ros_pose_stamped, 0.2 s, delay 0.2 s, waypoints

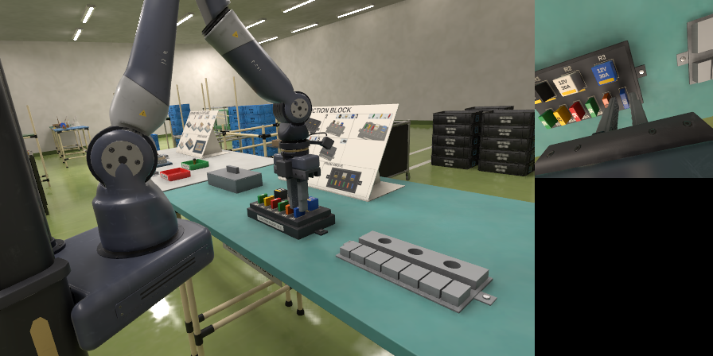R 329 -222 918, -1 0 -100, -40 -92 1, 21. Base. Camera -303 -529 1173, 83 50 -25, 50 -86 -9
pose: {position: {x: 0.3286, y: -0.2225, z: 0.9182}, orientation: {x: 0.979, y: -0.204, z: -0.003, w: 0.003}}
gripper: {position: 0.0214}
base: {forward: 0.0000, left: 0.0000, turn_left: 0.000}

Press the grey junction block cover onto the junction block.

pose: {position: {x: 0.3507, y: -0.1930, z: 0.9545}, orientation: {x: 0.979, y: -0.205, z: -0.001, w: 0.005}}
gripper: {position: 0.0614}
base: {forward: 0.0004, left: 0.0004, turn_left: 0.000}
